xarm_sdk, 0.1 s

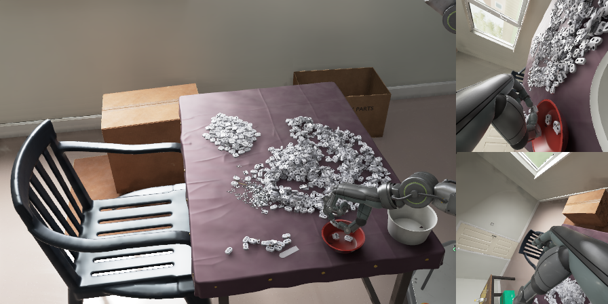R 731 3 548, -8 99 -12, 93 3 -37, 114, tips 18 -13 147, 25 124 148, 5 125 149, -15 125 145, -33 123 122. L 434 461 45, 30 45 -84, -95 24 -21, 7, tips 21 -37 128, 21 -71 130, 7 -53 76, -12 -51 68, -26 -49 62. Camera 109 1273 921, 50 -62 -60, -79 -61 -3
right.set_servo_cartesian([731.2, 2.7, 547.9, -108.7, -67.3, 22.0])
right.set_gripper_position(850)
right.move_thumb(17.8, -12.6, 147.0)
right.move_index(25.1, 124.1, 148.4)
right.move_middle(4.7, 124.6, 149.1)
right.move_ring(-14.9, 125.1, 144.7)
right.move_little(-33.4, 123.0, 122.4)
left.set_servo_cartesian([433.8, 460.9, 45.0, -166.2, 30.2, -97.4])
left.set_gripper_position(53)
left.move_thumb(20.8, -37.2, 128.0)
left.move_index(21.5, -70.8, 129.9)
left.move_middle(7.5, -53.5, 76.4)
left.move_ring(-12.0, -50.7, 68.0)
left.move_little(-25.7, -49.0, 62.1)

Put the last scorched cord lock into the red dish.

right.set_servo_cartesian([731.6, 2.5, 547.7, -108.6, -67.4, 21.9])
left.set_servo_cartesian([419.6, 468.1, 35.0, -166.0, 30.8, -98.1])
left.set_gripper_position(0)
left.move_thumb(21.3, -41.0, 126.3)
left.move_index(22.3, -66.4, 128.0)
left.move_middle(7.5, -53.5, 76.3)
left.move_ring(-12.1, -51.0, 67.7)
left.move_little(-24.8, -48.1, 62.7)
